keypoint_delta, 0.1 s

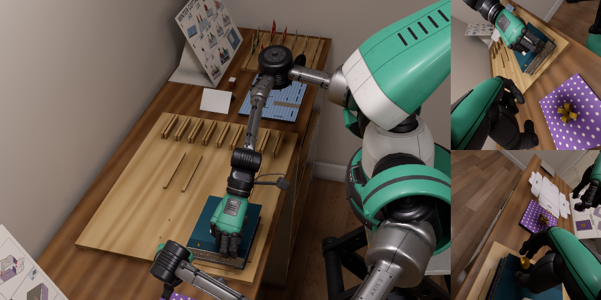R 26 1046 1004, 0 100 3, -39 3 -92, 29, tips 15 25 124, 24 69 125, 6 69 126, -10 40 66, -21 39 59. L -112 983 834, -29 95 7, -27 -1 -96, 18, tips 17 -23 107, 17 -70 108, 6 -44 74, -10 -40 66, -21 -39 59. Base. Camera 1923, 0 60 80, 100 0 0

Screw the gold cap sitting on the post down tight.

R498500501484500506516499489t500500500m500499500r500500500l500500499 L500501500501500504499499496t500500500i501500500m500500500r500500499l500500499 B500500500
